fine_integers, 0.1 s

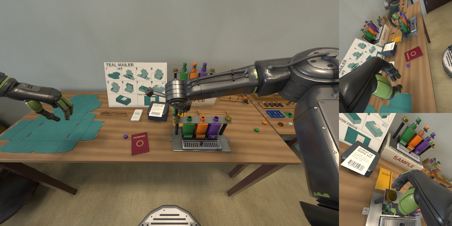R 495 -36 150, 0 0 -100, 95 -31 0, 36, tips 15 21 124, 24 72 125, 7 72 125, -10 40 63, -21 39 58. L 399 399 237, 0 -1 -100, -47 88 -1, 14, tips 15 -32 124, 23 -61 126, 7 -61 125, -10 -40 66, -21 -39 59. Base. Head 0 43. Camera 105 3 532, 73 0 -68, 0 -100 0
49522,-3627,15011,25442,18408,-28,3585,1500,2141,12390,2357,7231,12521,653,7220,12474,-997,4006,6275,-2116,3881,5809,39891,39901,23736,-7612,30464,-93,1387,1480,-3223,12416,2348,-6142,12561,651,-6077,12508,-970,-3996,6589,-2125,-3873,5930,0,0,0,0,7488

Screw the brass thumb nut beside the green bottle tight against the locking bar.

49480,-3653,14992,20848,23477,-35,3555,1518,2149,12392,2430,7278,12578,641,7165,12488,-997,4004,6472,-2094,3914,5974,39894,39915,23736,-7612,30466,-90,1388,1479,-3240,12413,2332,-6201,12531,648,-6131,12440,-974,-4003,6598,-2103,-3863,5924,1,-7,1,17,7491
